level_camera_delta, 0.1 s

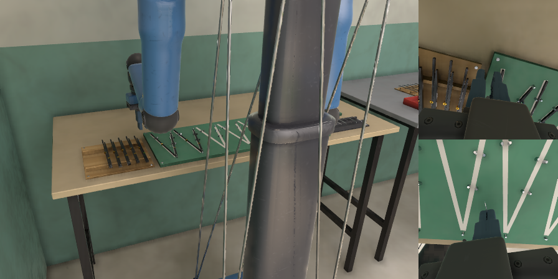R 250 503 1221, 1 100 1, 79 -1 61, 0. L -240 503 1181, 0 100 0, 89 0 46, 13. Base. Camera 547, 0 43 90, 100 0 0

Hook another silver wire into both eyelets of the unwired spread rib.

R449500485500493501500 L478500491500502500500
